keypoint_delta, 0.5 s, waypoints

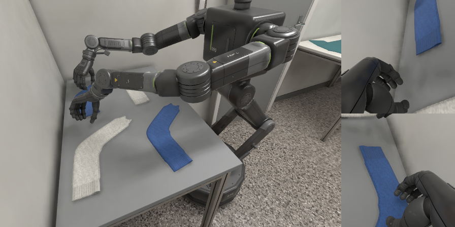R -447 458 828, -8 100 0, -33 -3 -94, 42, tips 15 19 124, 21 75 125, 4 75 125, -12 76 122, -28 77 109. L -347 456 547, -22 93 -31, 90 7 -43, 31, tips 15 -24 125, 21 -69 125, 4 -70 125, -12 -70 122, -28 -73 109. Base. Camera 707, 0 62 78, 100 0 0

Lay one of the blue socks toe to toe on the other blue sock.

R500500501502500504499499495t500500500i500500500m500500500r500500500l501500500 L500499501505501498497501501t500500499i500500500m500501500l500499500 B501473405
